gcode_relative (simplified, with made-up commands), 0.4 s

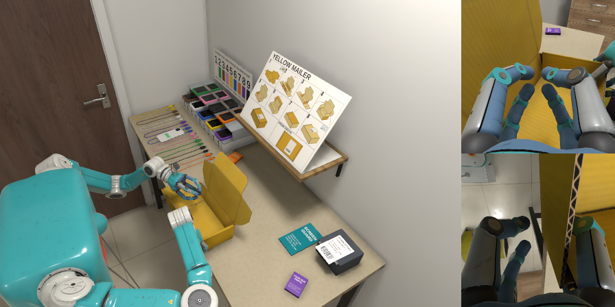R 418 -140 886, 17 1 -99, 72 -68 12, 34, tips 0 -22 123, 24 0 123, 0 26 124, -22 0 123. L 499 19 999, 52 -83 -21, -52 -50 69, 17, tips 0 15 123, 15 0 123, 0 -15 124, -15 0 123. Base. Camera 242 -761 1900, 35 67 -65, 89 -46 0

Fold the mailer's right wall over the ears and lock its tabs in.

T1 G91 G1 X-0.2 Y2.1 Z51.9 A0.7 B0.3 C-0.5 S30.3
T1 M100 (index) -1.3 0.0 0.3
T1 M100 (middle) 0.0 -3.0 -0.6
T2 G91 G1 X-6.6 Y61.0 Z-16.9 A5.2 B3.1 C-13.3 S16.4
